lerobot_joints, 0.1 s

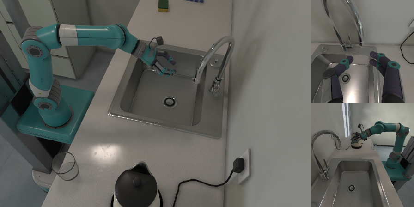R joints -15 5 86 -27 34 101, 567 102 1176, 87 8 -48, 10 -100 1, 35, tips 0 -27 122, 10 22 122, -10 22 122. Torso joints 452. Camera 607 -515 1791, -9 58 -81, 98 21 5
{"j1.pos": -15.2, "j2.pos": 4.8, "j3.pos": 86.1, "j4.pos": -27.1, "j5.pos": 34.2, "j6.pos": 101.4, "grip.pos": 33, "thumb_x.pos": 0.0, "thumb_y.pos": -26.7, "thumb_z.pos": 121.5, "index_x.pos": 9.7, "index_y.pos": 22.4, "index_z.pos": 122.3, "middle_x.pos": -9.7, "middle_y.pos": 22.4, "middle_z.pos": 122.3, "t1.pos": 451.9}

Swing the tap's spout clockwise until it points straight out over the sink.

{"j1.pos": -11.6, "j2.pos": 14.0, "j3.pos": 72.0, "j4.pos": -14.8, "j5.pos": 41.1, "j6.pos": 83.8, "grip.pos": 39, "thumb_x.pos": 0.0, "thumb_y.pos": -27.9, "thumb_z.pos": 122.3, "index_x.pos": 9.7, "index_y.pos": 27.3, "index_z.pos": 122.9, "middle_x.pos": -9.7, "middle_y.pos": 27.3, "middle_z.pos": 122.9, "t1.pos": 451.9}
